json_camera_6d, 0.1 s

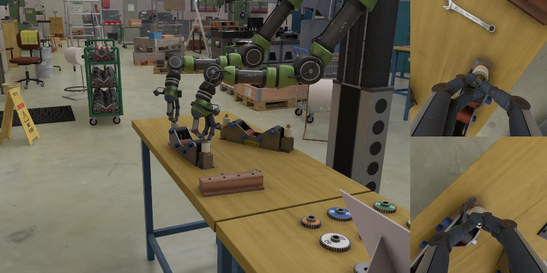R -143 -81 1810, 3 91 41, 24 -40 88, 0, tips 0 -9 143, 12 -6 140, -12 10 147. L -2 1 1550, 9 92 38, -75 31 -59, 0, tips 0 11 143, 12 -12 148, -12 5 141. Base. Camera 595, 0 -95 -30
{"right": {"position": [-0.143, -0.081, 1.810], "rotation": [-0.971, -0.072, 0.227, 0.236, -0.402, 0.884], "gripper": 0.000, "thumb": [0.000, -0.009, 0.143], "index": [0.012, -0.006, 0.140], "middle": [-0.012, 0.010, 0.147]}, "left": {"position": [-0.002, 0.001, 1.550], "rotation": [0.660, 0.228, -0.716, -0.746, 0.312, -0.588], "gripper": 0.000, "thumb": [0.000, 0.011, 0.143], "index": [0.012, -0.012, 0.148], "middle": [-0.012, 0.005, 0.141]}, "base": [0.000, 0.000, 0.000]}

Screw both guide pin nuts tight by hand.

{"right": {"position": [-0.142, -0.081, 1.811], "rotation": [-0.960, -0.085, 0.268, 0.279, -0.399, 0.873], "gripper": 0.000, "thumb": [0.000, 0.017, 0.128], "index": [0.012, -0.017, 0.134], "middle": [-0.012, -0.024, 0.126]}, "left": {"position": [-0.002, 0.002, 1.550], "rotation": [0.657, 0.230, -0.718, -0.749, 0.309, -0.586], "gripper": 0.001, "thumb": [0.000, 0.014, 0.143], "index": [0.012, -0.014, 0.147], "middle": [-0.012, 0.002, 0.140]}, "base": [0.000, 0.000, 0.000]}
